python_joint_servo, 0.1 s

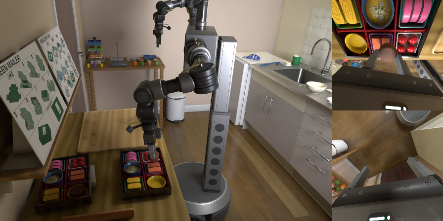R joints -8 127 11 123 -68 30 135, 364 -483 348, 0 0 -100, 0 100 0, 110. L joints 86 100 -103 103 -80 -2 -83, 230 647 100, -10 -1 -99, 6 -100 1, 48. Torso joints 819. Base. Camera 79 1567 753, 9 -90 -43, -99 -11 2
right.servo_j([-0.148, 2.219, 0.191, 2.139, -1.194, 0.531, 2.356])
right.gripper.move(0.110)
left.servo_j([1.504, 1.740, -1.791, 1.802, -1.392, -0.034, -1.450])
left.gripper.move(0.048)
torso.move(0.819)
base.move(0.000, 0.000, 0.000)

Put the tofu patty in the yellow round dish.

right.servo_j([-0.151, 2.210, 0.204, 2.138, -1.209, 0.530, 2.354])
left.servo_j([1.326, 1.749, -1.678, 1.605, -1.325, 0.020, -1.669])
